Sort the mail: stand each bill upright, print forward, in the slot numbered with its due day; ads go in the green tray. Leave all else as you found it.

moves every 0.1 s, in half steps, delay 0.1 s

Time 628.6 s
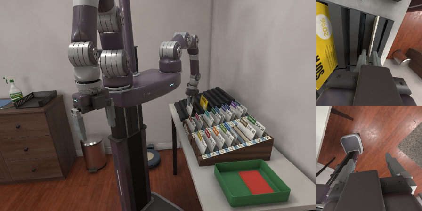C521 R449573385500600500435499424094e453460424 L558646611482598499402482495020e556524589

L499500497
hold
L499498497500500500480
hold
hold
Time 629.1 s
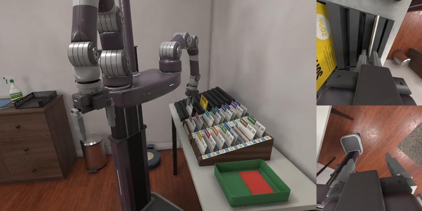C521 R449573385500600500435499424094e453460424 L558646610482598499402482495016e556525589

hold
L503492499
L504478499
L509454499
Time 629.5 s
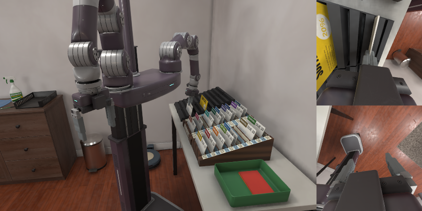C521 R449573385500600500435499424094e453460424 L558645611481598499402481495002e556525589

L513428498
L519414485
L528414463
L534426437
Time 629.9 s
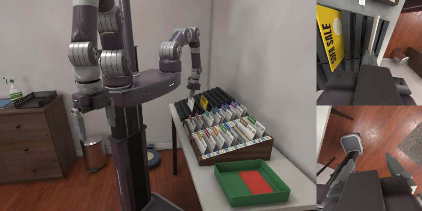C521 R449573385499600500435499424094e453460424 L562631609482598500402482495002e557512587

L539444416
L539460401
L541472396
L540482393
